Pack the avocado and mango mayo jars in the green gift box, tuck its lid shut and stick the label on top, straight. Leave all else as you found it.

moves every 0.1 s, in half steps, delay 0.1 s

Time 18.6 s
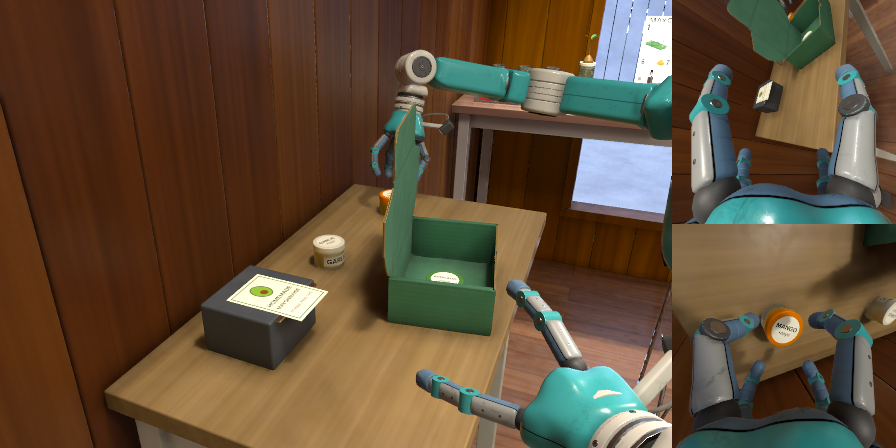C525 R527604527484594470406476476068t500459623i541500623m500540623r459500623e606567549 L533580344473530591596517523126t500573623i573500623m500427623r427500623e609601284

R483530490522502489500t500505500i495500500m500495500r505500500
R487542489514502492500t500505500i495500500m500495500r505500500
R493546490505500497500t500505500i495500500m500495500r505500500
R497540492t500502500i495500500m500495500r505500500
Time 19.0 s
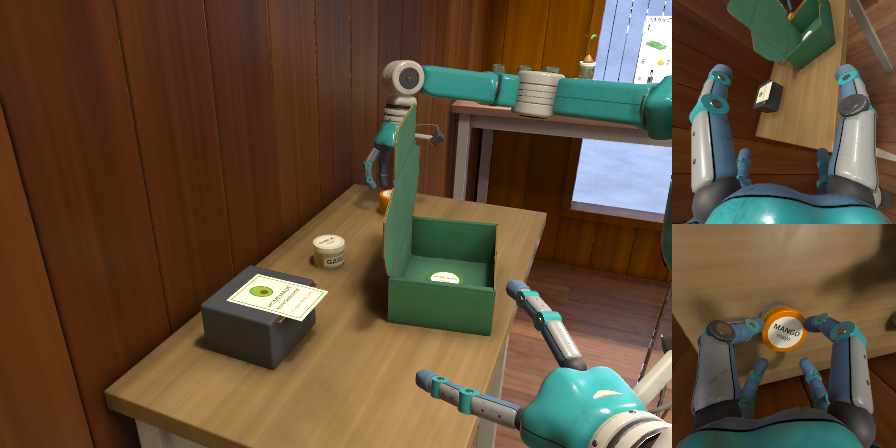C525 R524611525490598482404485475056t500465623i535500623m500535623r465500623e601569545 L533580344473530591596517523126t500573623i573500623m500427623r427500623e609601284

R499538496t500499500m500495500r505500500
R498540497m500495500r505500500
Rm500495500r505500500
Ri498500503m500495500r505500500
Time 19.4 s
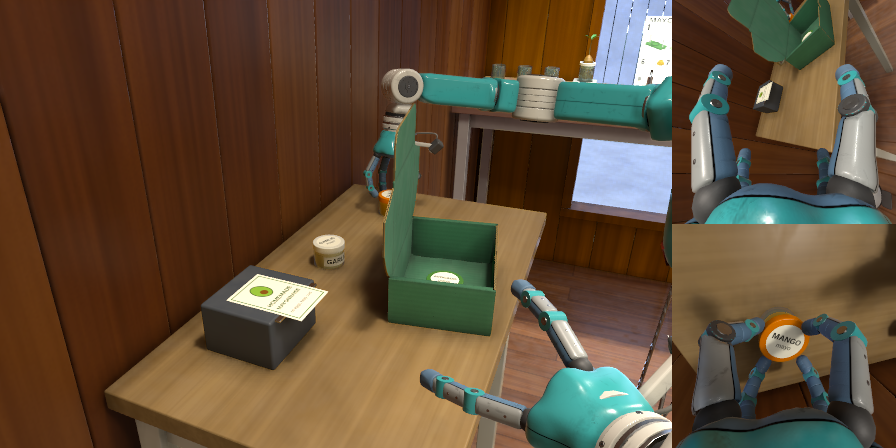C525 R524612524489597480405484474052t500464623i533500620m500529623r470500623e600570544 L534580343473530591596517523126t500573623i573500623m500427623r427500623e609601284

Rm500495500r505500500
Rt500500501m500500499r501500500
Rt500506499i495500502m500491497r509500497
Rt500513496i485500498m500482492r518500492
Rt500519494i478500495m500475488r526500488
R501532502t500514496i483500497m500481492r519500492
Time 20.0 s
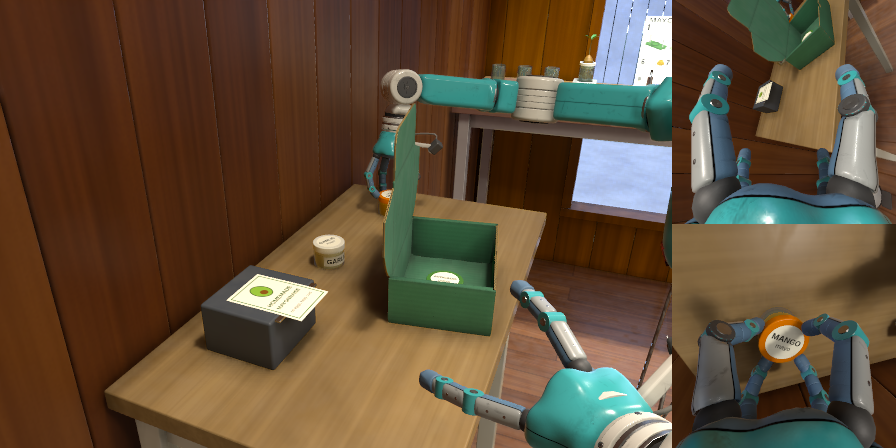C525 R524613524489597479405484475047t500465622i534500619m500525622r474500623e600570544 L534580343473530591596517523126t500573623i573500623m500427623r427500623e609601284

R501522502t500504499i494500500m500494498r506500498
R501512502t500499501i500500501m500502501r498500501
R501502502t500497500i502500501m500503500r497500500
R501494502t500496500i503500501m500504500r496500500
R500492500t500495500i505500501m500505500r495500500
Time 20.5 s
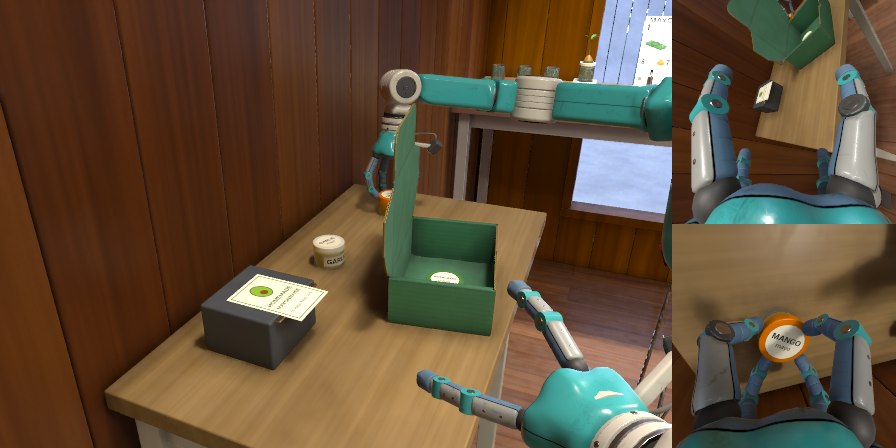C525 R524612524490598481404486475052t500462623i534500619m500528623r472500623e600569544 L533580344473530591596517523126t500573623i573500623m500427623r427500623e609601284

R502496499t500490500i514500502m500517500r483500500
R505506497t500494500i511500503r484500500
R508516494t500497500i506500502
R505520494m500506500
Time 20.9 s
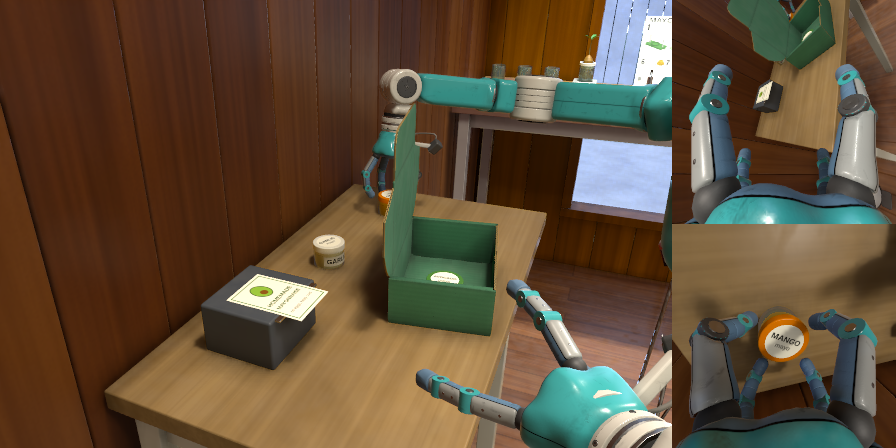C525 R524613524490598482404486475074t500454623i546500622m500542623r458500623e601570545 L533580344473530591596517523126t500573623i573500623m500427623r427500623e609600284

R501520494i499500501
R500512497i500500501
hold
hold
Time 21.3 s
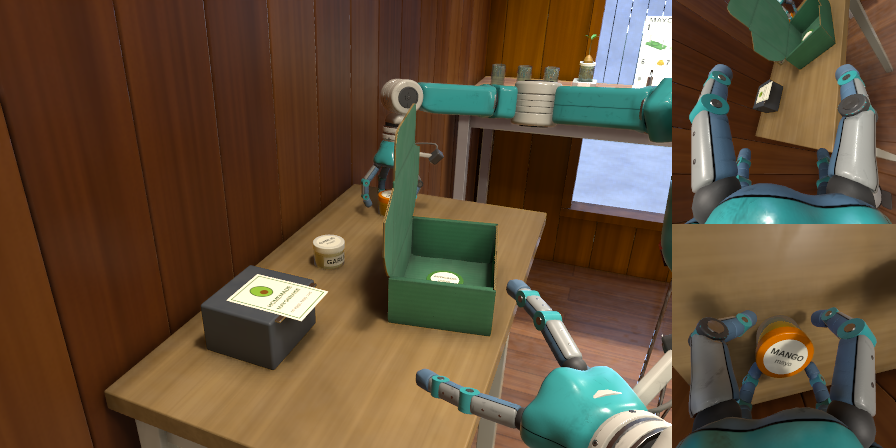C525 R524617523490598482404485475078t500454623i546500623m500545623r455500623e601572544 L533580344473530591596517523126t500573623i573500623m500427623r427500623e609600284

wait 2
Rt500505500i495500500m500495500r505500500
hold
Rt500505500i495500500m500495500r505500500
Rt500505500i495500500m500495500r505500500
Rt500505500i495500500m500495500r505500500
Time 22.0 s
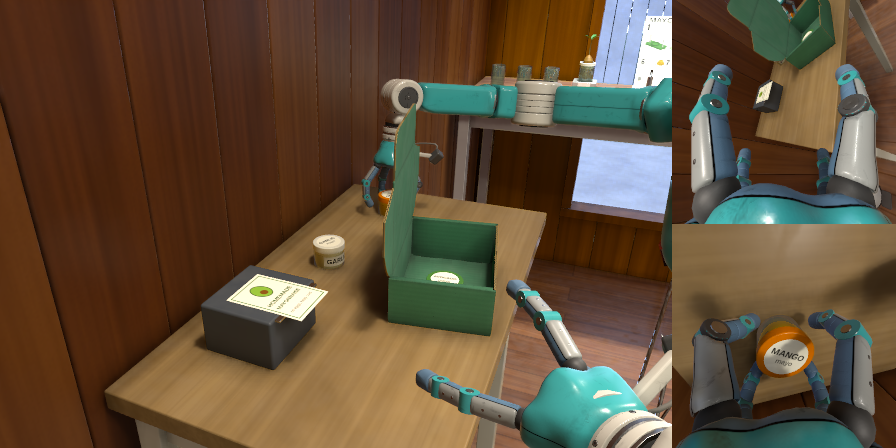C525 R524617523490598482404485475068t500459623i541500623m500541623r459500623e601572544 L533580344473530591596517523126t500573623i573500623m500427623r427500623e609601284

Rt500505500i495500500m500495500r505500500
Rt500505500i495500500m500495500r505500500
Rt500505500i495500500m500495500r505500500
Rt500499500i495500500m500495500r505500500
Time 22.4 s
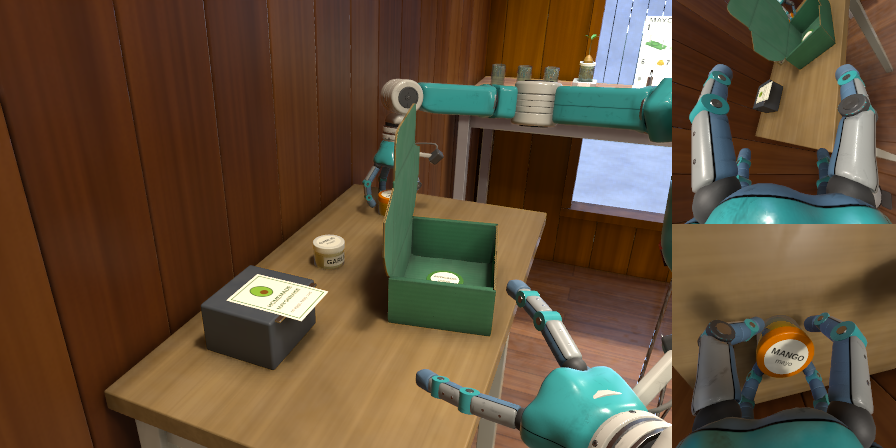C525 R524617523490598482404485475057t500465623i536500623m500535623r465500623e601572544 L533580344473530591596517523126t500573623i573500623m500427623r427500623e609601284

Ri495500500m500495500r505500500
Ri495500500m500495500r505500500
Ri499500500m500495500r500500501
Rt500507499i490500497m500491498r509500498
Rt500514496i481500493m500482493r518500493
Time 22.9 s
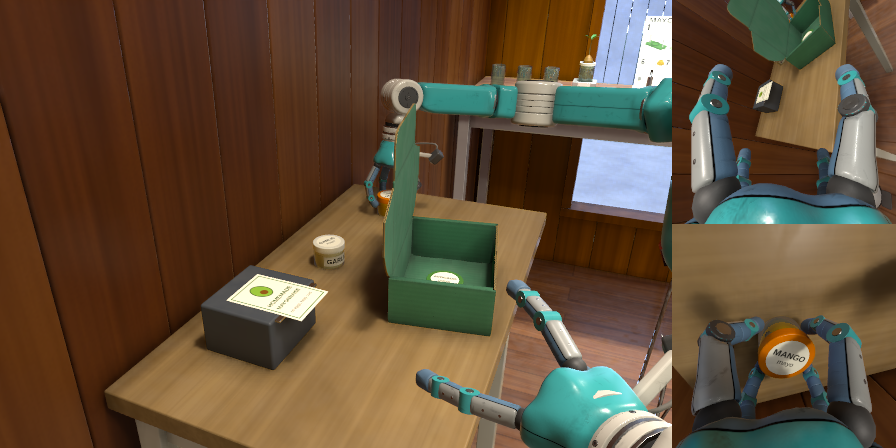C525 R524617523490598482404485475052t500465623i533500624m500530624r468500624e601572544 L533580344473530591596517523126t500573623i573500623m500427623r427500623e609601284

Rt500519494i473500489m500475489r526500489
hold
Rt500516495m500477490r524500490
hold
hold
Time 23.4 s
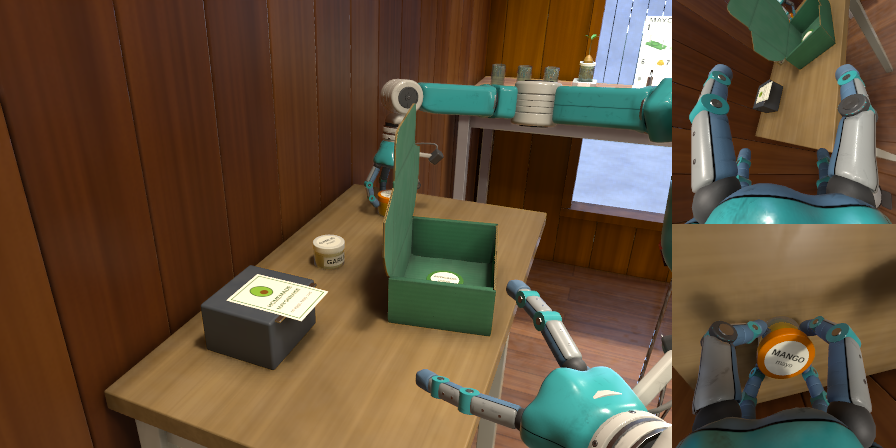C525 R524617523490598482404485475048t500467622i531500623m500529623r470500623e601572544 L533580344473530591596517523126t500573623i573500623m500427623r427500623e609601284

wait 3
R503474498
R511452492
R533444474500498500500
R557450452500496500500e532478528
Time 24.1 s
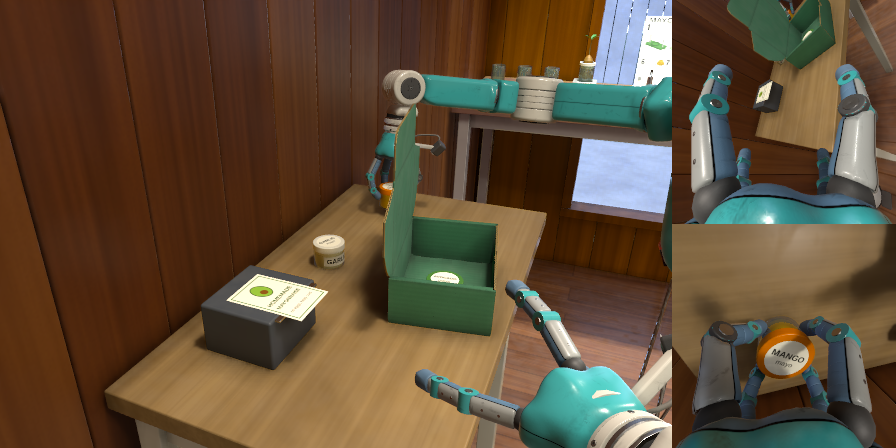C525 R527610520490598482405485474048t500467622i531500623m500529622r470500623e602569546 L533580344473530591596517523126t500573623i573500623m500427623r427500623e609601284

R572458442500496500500
R574462435500496500500
R574466431499494498500
R570464426499494498500
